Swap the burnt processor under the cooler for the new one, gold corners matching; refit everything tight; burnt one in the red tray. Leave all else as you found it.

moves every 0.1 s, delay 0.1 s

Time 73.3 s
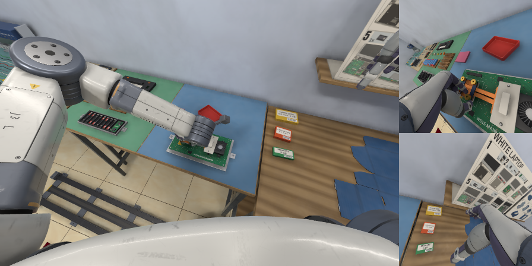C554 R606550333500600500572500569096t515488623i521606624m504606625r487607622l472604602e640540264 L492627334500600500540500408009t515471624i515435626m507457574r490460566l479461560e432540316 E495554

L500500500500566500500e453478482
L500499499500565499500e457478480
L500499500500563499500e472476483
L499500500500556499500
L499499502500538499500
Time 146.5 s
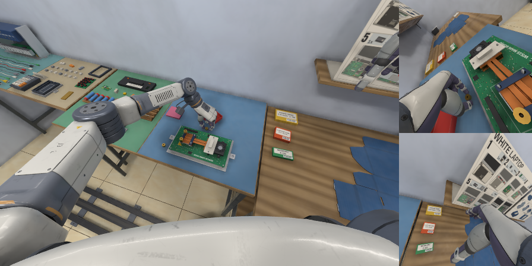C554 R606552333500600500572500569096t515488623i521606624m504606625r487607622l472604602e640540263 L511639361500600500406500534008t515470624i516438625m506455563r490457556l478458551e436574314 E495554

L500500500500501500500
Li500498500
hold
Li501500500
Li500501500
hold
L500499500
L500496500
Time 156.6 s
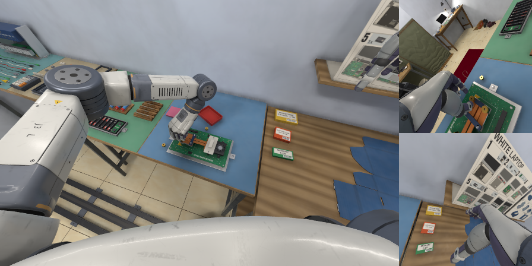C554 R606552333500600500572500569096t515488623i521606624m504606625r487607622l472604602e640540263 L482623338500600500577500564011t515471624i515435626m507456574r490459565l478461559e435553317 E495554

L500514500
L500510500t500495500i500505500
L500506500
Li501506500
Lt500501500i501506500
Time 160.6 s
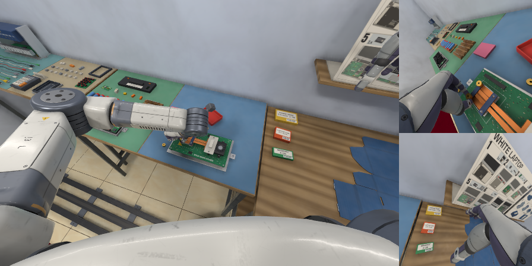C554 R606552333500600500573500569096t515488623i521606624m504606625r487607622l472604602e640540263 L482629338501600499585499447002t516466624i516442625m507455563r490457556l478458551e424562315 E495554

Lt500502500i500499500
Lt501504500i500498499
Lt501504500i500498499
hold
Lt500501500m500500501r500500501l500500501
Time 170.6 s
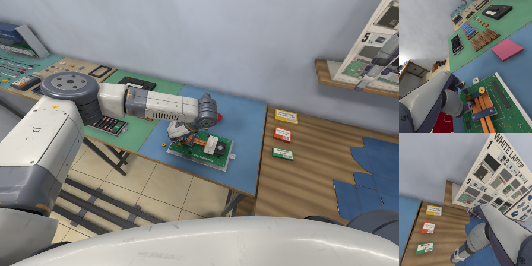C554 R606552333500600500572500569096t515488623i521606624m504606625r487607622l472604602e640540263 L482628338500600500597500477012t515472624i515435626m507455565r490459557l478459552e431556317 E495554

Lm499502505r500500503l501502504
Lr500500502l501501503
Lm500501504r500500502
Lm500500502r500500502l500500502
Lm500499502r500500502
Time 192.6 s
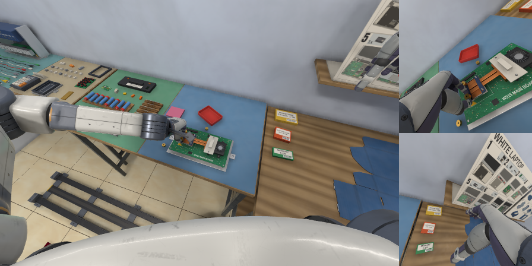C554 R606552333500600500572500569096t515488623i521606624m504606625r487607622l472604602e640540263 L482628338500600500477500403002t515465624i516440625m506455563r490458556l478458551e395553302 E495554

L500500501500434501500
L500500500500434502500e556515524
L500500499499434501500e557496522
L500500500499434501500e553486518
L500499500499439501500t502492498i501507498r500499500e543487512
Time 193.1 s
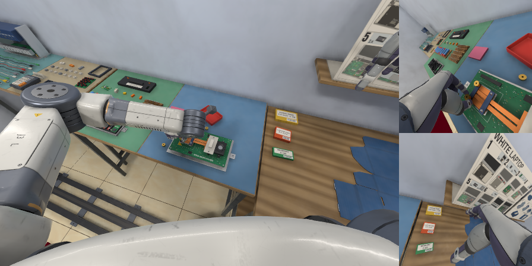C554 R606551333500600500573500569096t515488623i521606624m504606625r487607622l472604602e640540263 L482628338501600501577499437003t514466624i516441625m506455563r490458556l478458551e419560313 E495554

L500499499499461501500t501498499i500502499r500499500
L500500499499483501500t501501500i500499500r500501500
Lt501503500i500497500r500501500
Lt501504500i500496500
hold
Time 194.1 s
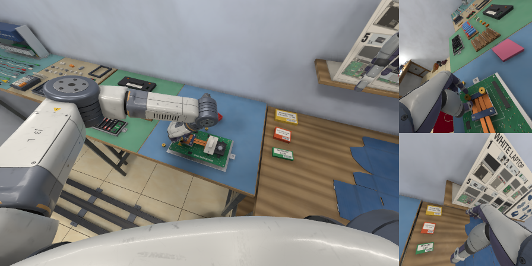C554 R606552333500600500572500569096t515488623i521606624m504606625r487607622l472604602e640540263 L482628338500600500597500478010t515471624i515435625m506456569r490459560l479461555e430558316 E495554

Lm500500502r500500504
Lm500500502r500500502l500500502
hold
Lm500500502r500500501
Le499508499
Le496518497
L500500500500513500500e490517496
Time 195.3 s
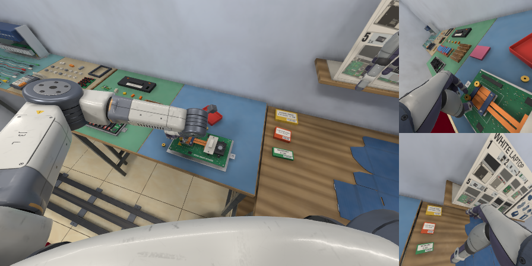C554 R606551333500600500572500569096t515488623i521606624m504606625r487607622l472604602e640540263 L482628338500600500565500424010t515471624i515435625m507456574r490460566l478461559e419557314 E495554

L500500499500566500500e448477476
L499499500500566499500e452474473
L500500500500564499500
L500500499499561499500e479466483
L500499500499552499500
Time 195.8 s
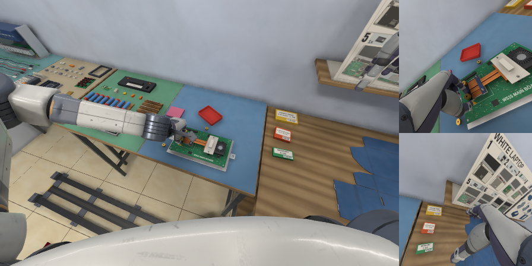C554 R606551333500600500572500569096t515488623i521606624m504606625r487607622l472604602e640540263 L482628338499600500460500408010t515471624i515435625m507456574r490460566l478461559e398545303 E495554

L500499502500534499500
L501499503500518499500
L500500501500510499500
L499499501500508499500
L500500499500508500500
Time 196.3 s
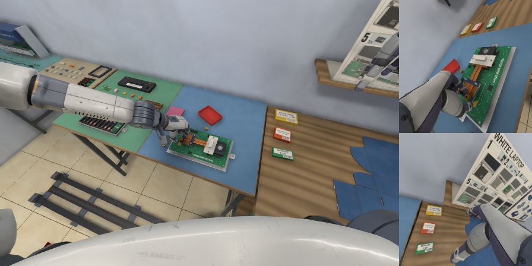C554 R606552333500600500572500569096t515488623i521606624m504606625r487607622l472604602e640540263 L482628338500600500418500443010t515471624i515435625m507456574r490460566l478461559e399531302 E495554

L501500500500508500500
L500501500499508500500e523476505
L499500500499508500500e522479504
L500499501500508500500e513488502
L503500501501508500500e492512500
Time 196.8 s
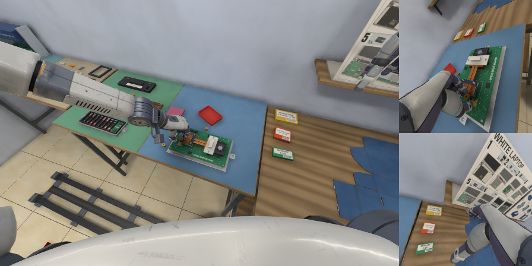C554 R606552333500600500573500569096t515488623i521606624m504606625r487607622l472604602e640540263 L482628338500600500411500455010t515471624i515435625m507456574r490460566l478461559e408522304 E495554

L501500500500508500500e470533495
L498501500500507500500e466539493
L497500501500507500500
L499500500500508500500
L501500500500509500500
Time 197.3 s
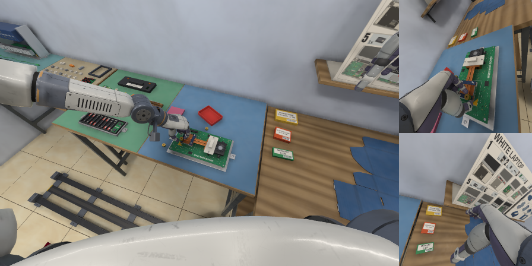C554 R606552333500600500572500569096t515488623i521606624m504606625r487607622l472604602e640540263 L482628338500600500406500467010t515471624i515435625m507456574r490460566l478461559e399533302 E495554

L501500500500512500500e488528496
L500500500500523501500e489544497
L498501500500534500500
L498501500500543500500
L500501500500552500500e527525518
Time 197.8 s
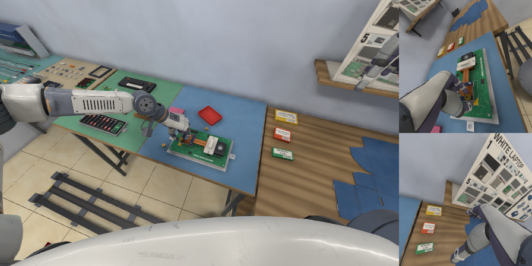C554 R606552333500600500572500569096t515488623i521606624m504606625r487607622l472604602e640540263 L482628338499600500400499498010t515471624i515435625m507456574r490460566l478461559e394550301 E495554

L502500500500561501500
L502500500499566500500e550510527
L501500500499566500500
L500499500500566501500e557499523
L500500499500566501500
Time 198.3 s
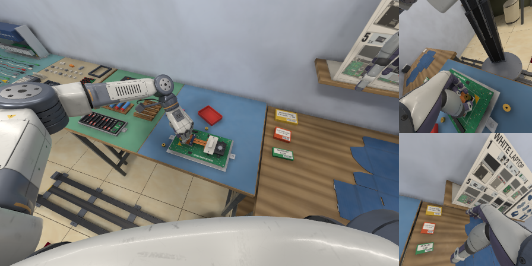C554 R606552333500600500573500569096t515488623i521606624m504606625r487607622l472604602e640540263 L482628338501600500444500583010t515471624i515435625m507456574r490460566l478461559e412558311 E495554

L500500500501566502500e550493514
L500500501501567501500e543489510
L499500501501567501500
L499500501501561502500t500495500i501505500e525484504
L499500501501539502500
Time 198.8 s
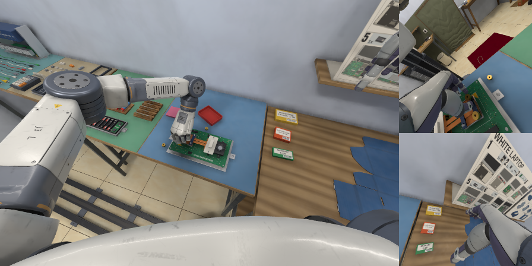C554 R605552333500600500573500569096t515488623i521606624m504606625r487607622l472604602e640540263 L482628338501600500551500586010t515471624i515435625m507456574r490460566l478461559e433555317 E495554

Lt500495500i501505500
Lt500501500i500505500
Lt500499500i500501500
Lt501494498i501505498r500500499
Lt501489497i501509497m500500497r500500497l501500498
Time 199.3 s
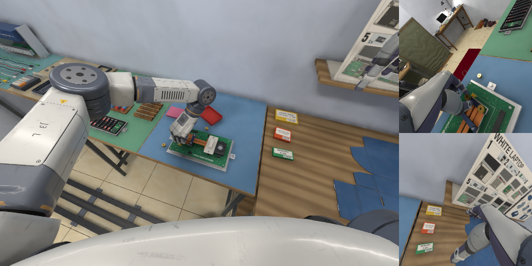C554 R606552333500600500572500569096t515488623i521606624m504606625r487607622l472604602e640540263 L482628338500600500577500564005t515468625i516440626m507456574r490460566l478461559e437552318 E495554

L500500500t501487496i501511496
L500500500500494500500m500500497r500500497l501500497
L500500500500473500500i502511496m500500497r500500497
L500500500500450500500m500500497r500500497l500500498e483511497
L499500500500437499500m500500497r500500497l500500498
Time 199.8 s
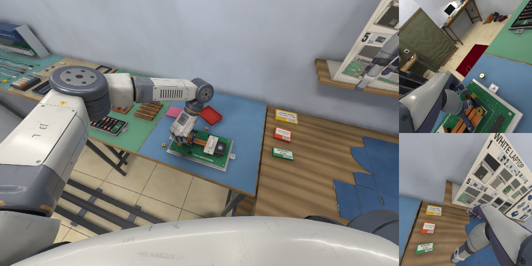C554 R606552333500600500572500569096t515488623i521606624m504606625r487607622l472604602e640540263 L482628338499600500560500580002t514466624i516441625m507456570r490460561l479461556e436554318 E495554

L499500500500435499500e463509493
L499500500500435500500t502488497m500500497r500499497l500499498
L500500500500435500500e449503484
L499500500501435500500t503489497m500500497l500499498
L499500500501435499500m500500497r499499499e445496477
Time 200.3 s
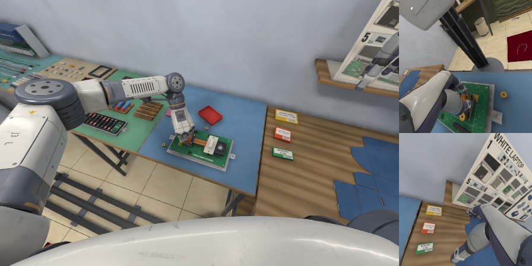C554 R606552333500600500572500569096t515488623i521606624m504606625r487607622l472604602e640540263 L482628338499600500456500590002t514466624i516441625m507456565r490459558l479460553e418558313 E495554

L499500500501434499500
L499500500501436499500e454486474
L499500500501446499500m500499499r500499499l500499499
Re500500500 L500499500501456499500e480472487
L500500500501462499500e493461494
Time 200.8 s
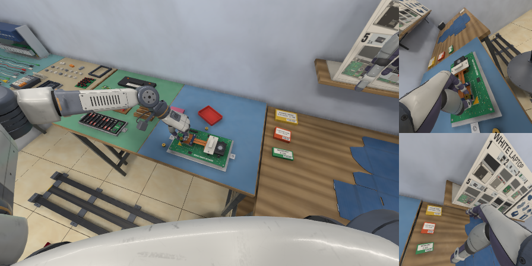C554 R606552333500600500572500569096t515488623i521606624m504606625r487607622l472604602e640540263 L482628338499600500400499509002t515465624i516440625m507455562r490458556l478459551e396553302 E495554

L500500500501468500500
L500500500501476500500
L500500500500482500500e514467504
L500500500500484499500e519464505
L500500499500484500500
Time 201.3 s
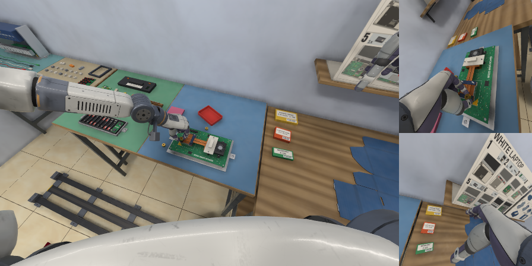C554 R606552333500600500573500569096t515488623i521606624m504606625r487607622l472604602e640540263 L482628338499600500406499466003t515466624i516441625m507455562r490458556l478458551e397536301 E495554

L500499498499484500500e503493500
L500500499499484500500
L500500500500484500500
L500500499500477500500
L500500499500464500500e488541497
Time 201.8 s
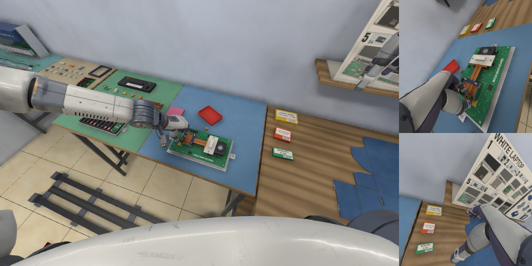C554 R606552333500600500572500569096t515488623i521606624m504606625r487607622l472604602e640540263 L482628338499600500420499440003t515465624i516440625m507455562r490458556l478458551e397534301 E495554

L499500500500452500500
L500500501501443500500e514534513
L500500500501437500500e532527522
L500500500501435500500
L500500500500434501500e552523526
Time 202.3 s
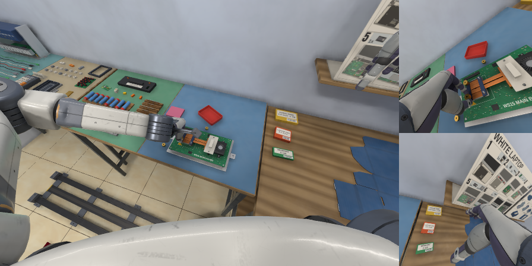C554 R606551333500600500573500569096t515488623i521606624m504606625r487607622l472604602e640540263 L482627338500600500484500401003t516466624i516441625m507455562r490458556l478458551e399551305 E495554

L500501500499434501500
L501500500499433501500e557506521
L500500500499433501500e551499516
L500499500500437502500e547487513
L500498499499456501500e529487507
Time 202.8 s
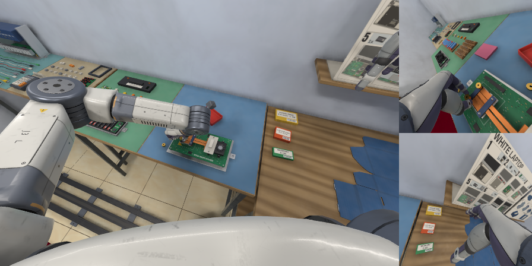C554 R606552333500600500572500569096t515488623i521606624m504606625r487607622l472604602e640540263 L482628338501600500587500451003t515466624i516441625m507455562r490458556l478458551e423558315 E495554

L500496500499480501500e515484504
L499496500499495500500e504490501
Le503495501
L500499499
hold
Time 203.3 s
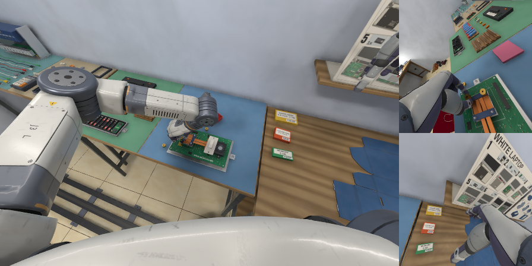C554 R606551333500600500573500569096t515488623i521606624m504606625r487607622l472604602e640539263 L482626338500600501597500478003t516466624i516441625m507455562r490458556l478458551e431553317 E495554

hold
hold
L500499500
L500497500
L500494500
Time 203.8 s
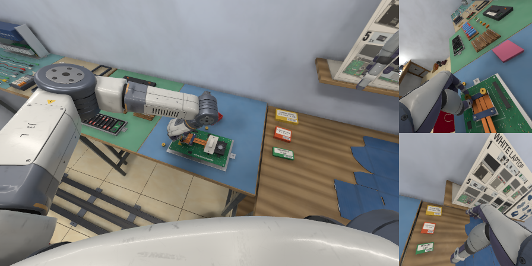C554 R606551333500600500573500569096t515488623i521606624m504606625r487607622l472604602e640540263 L482625338500600500597500477003t516466624i516441625m507455562r490458556l478458551e431552317 E495554

L500492500
L500492500
L500494500
hold
hold
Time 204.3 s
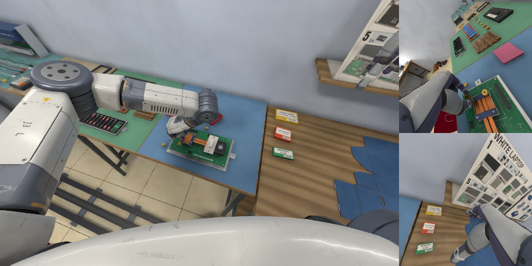C554 R606551333500600500572500569096t515488623i521606624m504606625r487607622l472604602e640540263 L482622338500600500597500477003t516466624i516441625m507455562r490458556l478458551e431550317 E495554

hold
L499500503500506500500
L497501506500515500500
L494502513500529500500
L492503518500542500500e475482494
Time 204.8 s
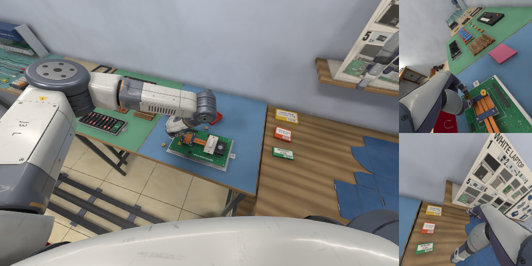C554 R606551333500600500573500569096t515488623i521606624m504606625r487607622l472604602e640540263 L482622339500600500595500469003t516466624i516441625m507455562r490458556l478458551e430549317 E495554

L491505522500551500500e468481491
L490507523500554500500e459483487
L489509523500555500500e455489483
L489510524500556499500e454491480
L489511524500557499500e458493479
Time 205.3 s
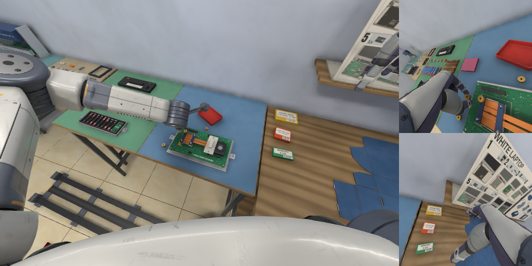C554 R606551333500600500572500569096t515488623i521606624m504606625r487607622l472604602e640540263 L477626351499600499534500406003t516466624i516441625m507455562r490458556l478458551e414543312 E495554

L490510523501556499500e466493481
L490510521501551499500e478490486
L491510519500548499500t500489497r500499500e495482494
L493508516500538499500e511477502
L496505513501525499500
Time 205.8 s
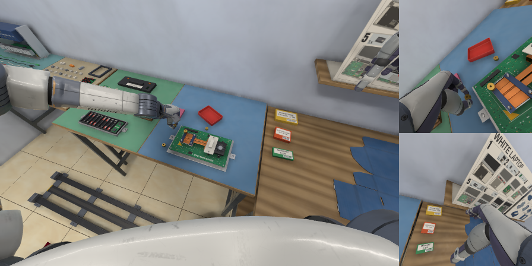C554 R606552333500600500573500569096t515488623i521606624m504606625r487607622l472604602e640540263 L472632361499600499449499414003t515466624i516441625m507455562r490458556l478458551e401538304 E495554

L498503508501514499500
L498504505500510500500e519485506
L498504504500509500500e514492505
L499504505500509500500e498507501
L499505505500509500500e479529496
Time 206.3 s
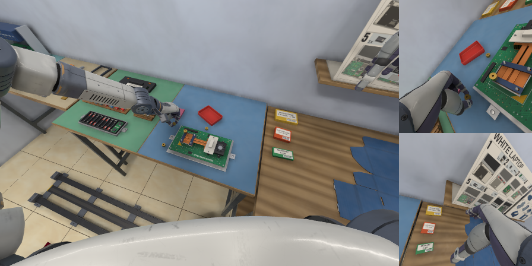C554 R606552333500600500572500569096t515488623i521606624m504606625r487607622l472604602e640540263 L471634364500600500430500428003t515466624i516441625m507455562r490457556l478458551e410529307 E495554

L497509503500507500500e476536495
L497513502500505500500e483533496
L499512501e491524498
L500509500t500491497i501509497e495517499
L500504500t500496499i500503499
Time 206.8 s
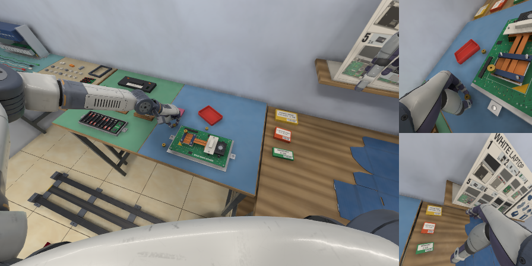C554 R606552333500600500573500569096t515488623i521606624m504606625r487607622l472604602e640540263 L470639365500600500424500435003t515466624i516441625m507455562r490457556l478458551e402543306 E495554

Lt500501500i500499500
Lt500503500i500497500
Lt500505500i500496500
hold
hold
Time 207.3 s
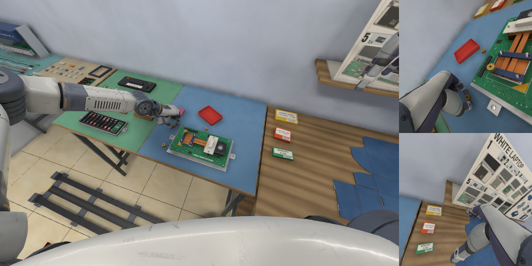C554 R606552333500600500573500569096t515488623i521606624m504606625r487607622l472604602e640540263 L470639365500600500424500435008t515470624i516437625m507455562r490457556l478458551e401545305 E495554

hold
Li500499500
hold
Li500499500
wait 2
L500496500
L501491499501501500500t501500500e495500497
L503483497504503503500t501501500m500501503r500501502l500501502e493493495
L506479493507506506500t500501500i499499500m500502507r500503504l500501503e496486496
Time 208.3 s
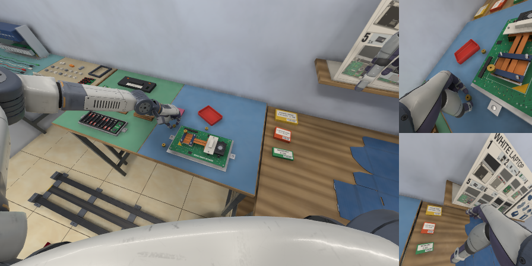C554 R606552333500600500572500569096t515488623i521606624m504606625r487607622l472604602e640540263 L470638365500600500424500435011t515471624i516435625m507455562r490457556l478458551e400544305 E495554

L509479489512509509500m500501508r500502506l501502506e498485497
L513485484516512511500m499500506r500501504l501501504e493498495
L514488483519514512500m499500505l500500503e487515493
L515489480524517513500m500500502r500500502l500500502e482533490
Re500499499 L516489477530520514500m500500502r500500502e479548485
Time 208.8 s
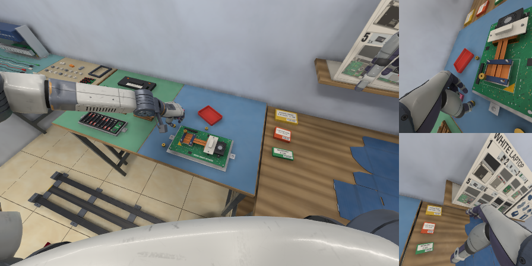C554 R606552333500600500573500569096t515488623i521606624m504606625r487607622l472604602e640540263 L475629360486596523414500449012t515472624i515434625m506457572r490460562l478460557e397542302 E495554

L518489474535523514500m500500502r500500502e482551484
L519492473538524512500r500500502l501500501e485547483
L519497474538524509500r500500502e488543482
L515505479529518505500e492537484
L509511487519512502500l500501501e495529487
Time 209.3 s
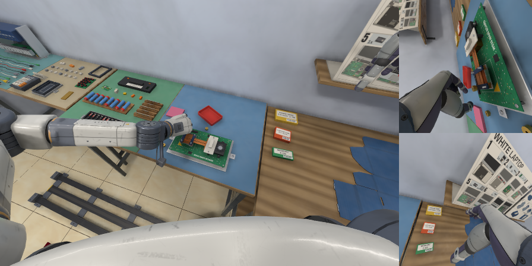C554 R606552333500600500572500569096t515488623i521606624m504606625r487607622l472604602e640540263 L483624350487564576401500483012t515472624i515434625m506457574r490460565l479460559e389564295 E495554

L504514495509506501500
L501514499
L500511500
L500507500
hold
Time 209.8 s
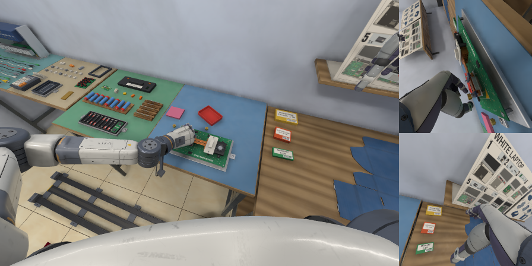C554 R606552333500600500573500569096t515488623i521606624m504606625r487607622l472604602e640540263 L486628347495550586400500494012t515472624i515434625m506457574r490460566l479461560e388574291 E495554

L500501500
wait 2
Lt500495500i500505500
hold
Lt500495500i501505500
Lt500495500i501505500
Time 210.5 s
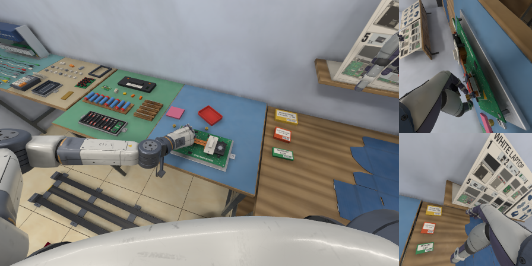C554 R606552333500600500572500569096t515488623i521606624m504606625r487607622l472604602e640540263 L486629347495550586400500494006t515469624i515437625m506457574r490460566l479461560e388574291 E495554

Lt500495500i501505500
Lt501491497i501509497
Lt503470487i505528486m500500497r500500498l500499498
Lt507454471i510543470r500500497l501500497
Lt508451465i511546464m500500497r500500497l501500497
Lt508450465i511547464m500500497r500500497l501499497
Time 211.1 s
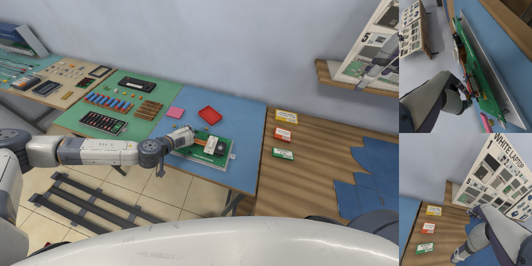C554 R606552333500600500572500569096t515488623i521606624m504606625r487607622l472604602e640540263 L486629347495550586400500494000t515465624i516442625m506457572r490460564l479461558e388574291 E495554

Lt508452467i512548464m500500497r500500497l501500497
Li512550463m500500497r500500497l500500498
Lt508455469m500500497r500500497l500500498
L503500499500498500500
L505500500501489500500m500500497r500499498l500499498
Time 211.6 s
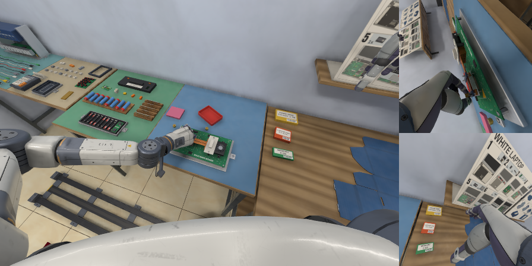C554 R606552333500600500573500569096t515488623i521606624m504606625r487607622l472604602e640540263 L486629347495550586400500494000t515462623i516439625m506456568r490460560l479461554e388574291 E495554

L506500500501479500500
L507499501500472500500m500500497r500499498e535526517
L507499502500470500500e541526519
L507499502500470500500t509454468m500499498r499499499l500499499e545526517
L507499503500470500500e547527514
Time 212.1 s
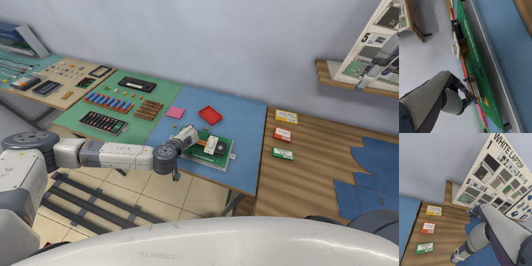C554 R606552333500600500573500569096t515488623i521606624m504606625r487607622l472604602e640540263 L486629348471550582406500466000t515462623i516440624m507456564r490459557l479460552e399583296 E495554

L506499503500470500500e550525512
L506500504500472500500m500499500r500498499e547521509
L504500503500481500500
hold
L502500501501498500500
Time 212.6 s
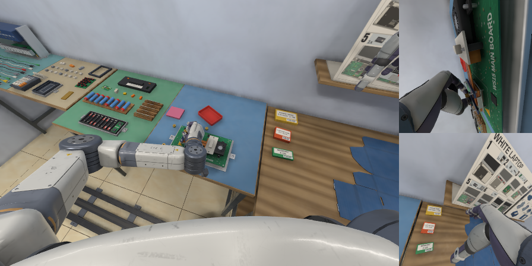C554 R606552333500600500572500569096t515488623i521606624m504606625r487607622l472604602e640540263 L486629348435550557433500425000t515462623i516439624m507455562r490457556l478459551e419594301 E495554

hold
hold
Lt503474488i505530487
Lt500501500i500501500
Lt500502500i499498500
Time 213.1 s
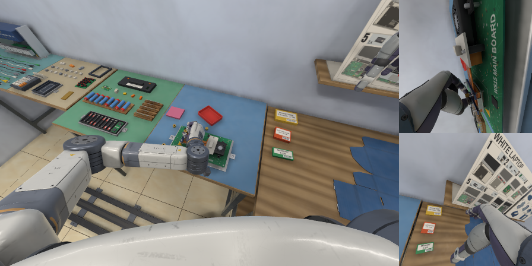C554 R606552333500600500572500569096t515488623i521606624m504606625r487607622l472604602e640540263 L487629348434550557435501424001t515463623i517439625m507455563r490457556l478459551e420594301 E495554

Lt500502499i499495499
Lt500507500i499493500m500500502r500501502l500501501
Lt500508500m500502506r500503503l501503503
Lt500507501i500500501m500500506r500501505l501502505
Lt500502501m500499505r500501503l500501503
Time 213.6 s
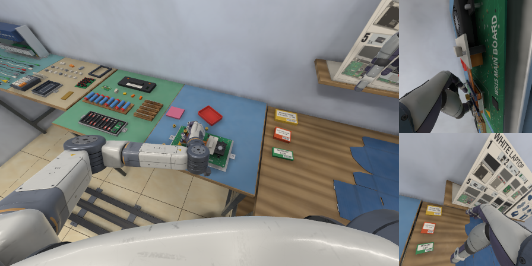C554 R606552333500600500573500569096t515488623i521606624m504606625r487607622l472604602e640540263 L487629348434550557435501424013t515472624i515432625m507456567r490459558l479461553e420594301 E495554

L500498500i500502500m500499504r500500502l500500502
L500494500r500500502l500500502
L499489500497503498500r500500502
L498485500493508493500m499500502r500500502l501500502
L496484501485516487500t500496499i500503499m499501503r500501503l501500502
